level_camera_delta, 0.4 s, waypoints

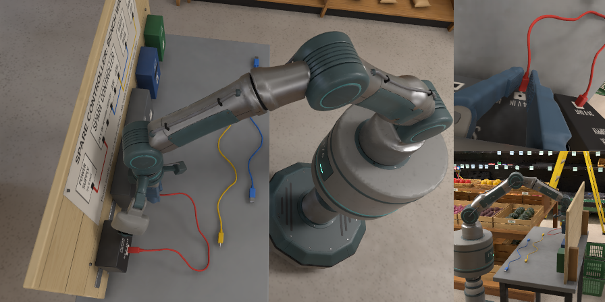R -115 871 271, 0 99 -10, -6 -10 -99, 12. Base. Camera 1801, 8 90 42, 100 -8 0

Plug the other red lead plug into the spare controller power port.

R485500501500500500488 B500500500
